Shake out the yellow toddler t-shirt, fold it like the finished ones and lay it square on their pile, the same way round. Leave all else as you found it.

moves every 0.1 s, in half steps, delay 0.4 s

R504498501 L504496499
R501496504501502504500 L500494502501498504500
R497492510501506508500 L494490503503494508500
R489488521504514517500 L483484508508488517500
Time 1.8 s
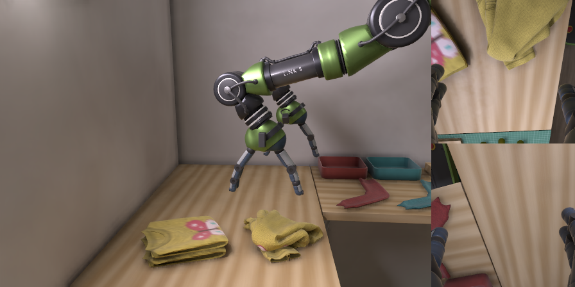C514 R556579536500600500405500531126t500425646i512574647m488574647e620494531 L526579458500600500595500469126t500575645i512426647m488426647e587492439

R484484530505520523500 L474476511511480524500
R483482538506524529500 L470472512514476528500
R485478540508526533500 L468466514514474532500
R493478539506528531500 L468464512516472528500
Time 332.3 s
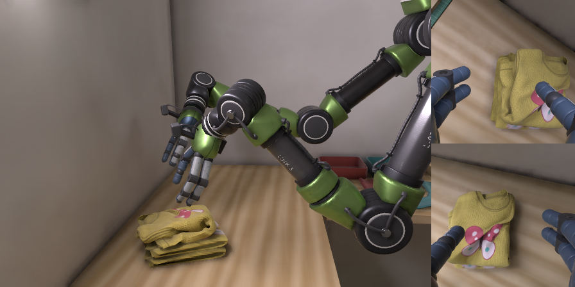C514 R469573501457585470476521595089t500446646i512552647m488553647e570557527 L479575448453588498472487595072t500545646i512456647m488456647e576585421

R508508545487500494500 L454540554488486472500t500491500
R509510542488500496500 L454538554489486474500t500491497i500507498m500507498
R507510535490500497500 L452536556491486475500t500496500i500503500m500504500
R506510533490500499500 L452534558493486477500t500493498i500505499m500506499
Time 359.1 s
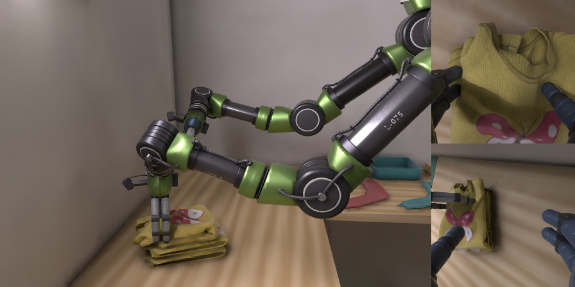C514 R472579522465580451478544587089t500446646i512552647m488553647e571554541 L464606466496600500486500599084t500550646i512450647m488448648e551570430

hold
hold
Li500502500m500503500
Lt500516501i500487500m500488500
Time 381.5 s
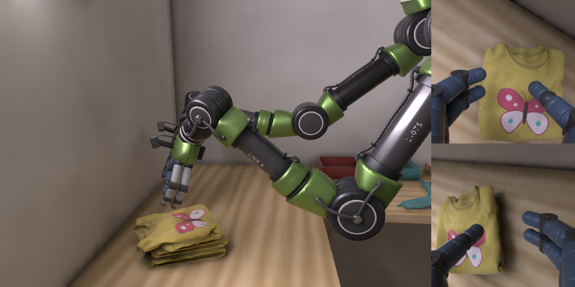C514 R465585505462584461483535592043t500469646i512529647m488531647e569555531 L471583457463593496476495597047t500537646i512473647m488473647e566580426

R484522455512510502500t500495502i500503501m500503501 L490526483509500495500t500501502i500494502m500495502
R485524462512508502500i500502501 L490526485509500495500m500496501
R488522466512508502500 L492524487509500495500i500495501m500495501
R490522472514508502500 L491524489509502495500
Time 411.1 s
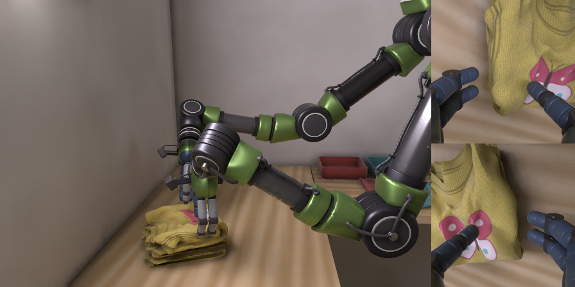C514 R478597493490596473493526596055t500463645i512536646m488536647e568555523 L489597453490597523476475594055t500537646i512464647m488464646e576585419

R499484526495500507500t500487500i500513500m500512500 L490482511491500507500t500513500i500488500m500488500
R494472544490498515500t500483500i500517500m500517500 L481468518486498514500t500517500i500483500m500483500
R494466558487498518500 L475458523481498520500
R493460568483496522500 L470450526479496523500
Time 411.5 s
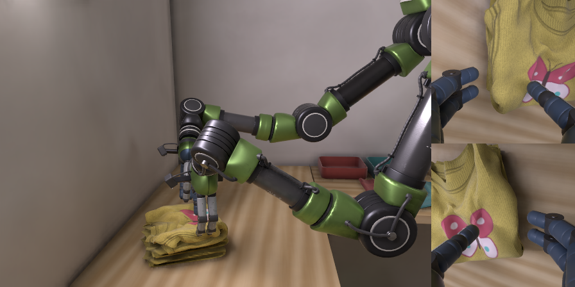C514 R478596493491596473493526596055t500463645i512536646m488536647e568555523 L489596453490597523476475594055t500537646i512464647m488464646e576585419

R492458574483496522500 L468448528476496525500
R490456573483496522500 L468446528474496525500
R490456573483498522500 L468448528474496525500
R490456573481498522500 L466446528474496525500
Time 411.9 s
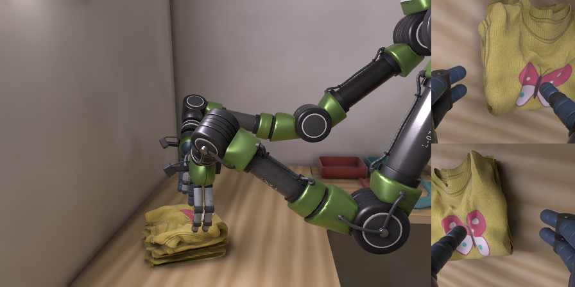C514 R476591501483593467489531594088t500447645i512552647m488552647e570556528 L485591456481597514477482596088t500553646i512448647m488448647e573584421

R490456571481498522500 L468450526477496523500
R492462561485496520500 L473454523479496521500
R493470550488498517500 L480464517484498516500
R498480530 L486476512490498511500
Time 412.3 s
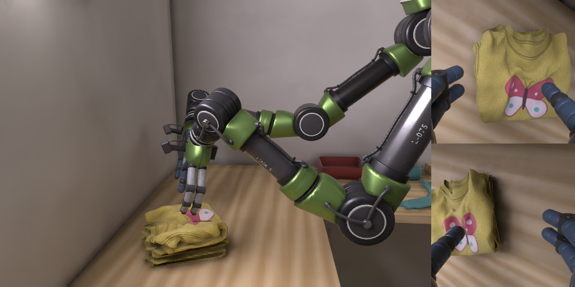C514 R474585511474587459484538591090t500446645i512553646m488553647e571556533 L480584460470595502477491597089t500554646i512447647m488447646e570582425

hold
L500494502497500504500
hold
hold
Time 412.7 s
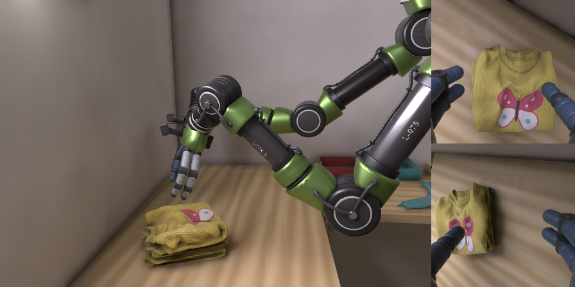C514 R472580521466581452479543588090t500446645i512553646m488553647e571555540 L475577463461591491476499597090t500554646i512447647m488447646e566580429

R502498500
hold
hold
L500500498
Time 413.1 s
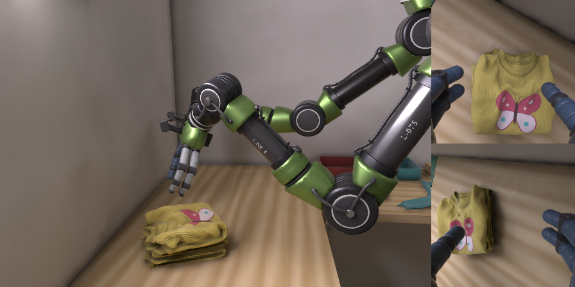C514 R472579522465580451478544587090t500446645i512553646m488553647e571555541 L474576463459590489475500597090t500554646i512447647m488447646e566579431

R500498498
hold
L502500498
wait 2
L508498485506500501500
L516498468512500504500
L526500445521500507500
L534502428527500510500
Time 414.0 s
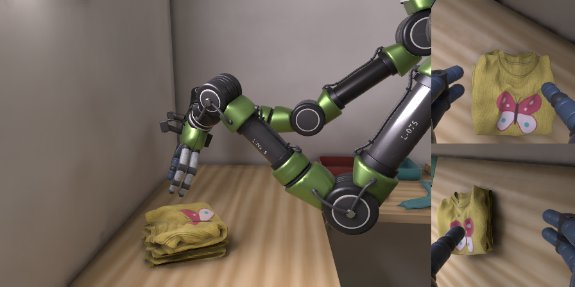C514 R472579521465580451478544587090t500446645i512553646m488553647e571554541 L474576463459590489475500597090t500554646i512447647m488447646e566579430

L537506418531498510500
L539510418533498510500
L539514422535500511500
L538516426535500511500
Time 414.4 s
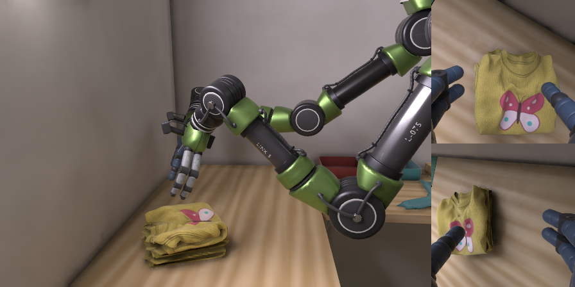C514 R472579522465580451478544587090t500446645i512553646m488553647e571554541 L476576459457590494476495597090t500554646i512447647m488447646e569581427

L535516432535500511500
L535516436535498511500
L534520442535498511500
L533522446535498511500
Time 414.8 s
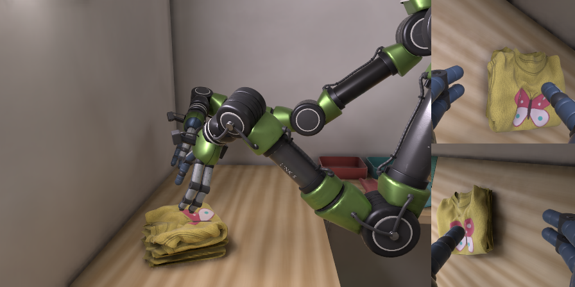C514 R472579521465580451478544587090t500446645i512553646m488553647e571554541 L481578447452587509476477594090t500554646i512447647m488447646e580586419

L531528452535498511500
L528534455535498511500
L528540459535498511500
L525542463535498513500
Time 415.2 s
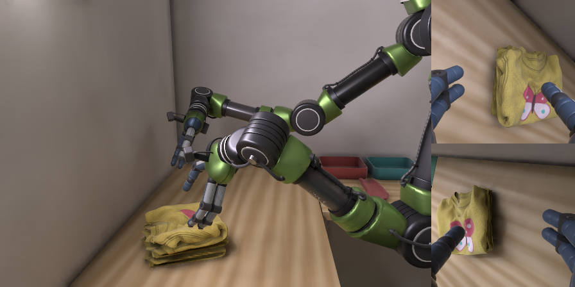C514 R472579521465580451478544587090t500446645i512553646m488553647e571554541 L486580437447581525478458588090t500554646i512447647m488447646e592589415

L522538471531498510500
L517532478523498507500
L512520487516500504500
L507510493508500503500
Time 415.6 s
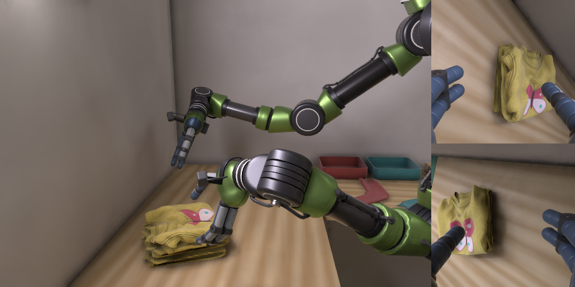C514 R472579521465580451478544587090t500446645i512553646m488553647e571554541 L491585430443572540480441578090t500554646i512447647m488447646e603590415

hold
hold
hold
hold
